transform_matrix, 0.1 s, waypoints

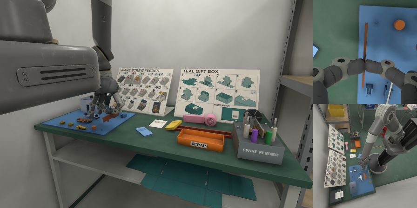R 480 184 876, 0 -7 -100, -6 100 -7, 0, tips 0 -12 157, 30 95 176, 0 8 160, -30 95 177. Base. Camera -98 -325 1130, 87 40 -27, 42 -91 -1
matrix: -0.998 -0.064 -0.003 0.480 -0.064 0.996 -0.066 0.184 0.007 -0.066 -0.998 0.876; gripper: 0.000; thumb: 0.000 -0.012 0.157; index: 0.030 0.095 0.176; middle: 0.000 0.008 0.160; ring: -0.030 0.095 0.177
base: 0.000 0.000 0.000

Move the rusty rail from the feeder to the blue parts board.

matrix: -0.996 -0.084 -0.002 0.481 -0.084 0.996 0.002 0.187 0.002 0.002 -1.000 0.862; thumb: 0.000 -0.001 0.150; index: 0.030 0.096 0.176; middle: 0.000 -0.008 0.149
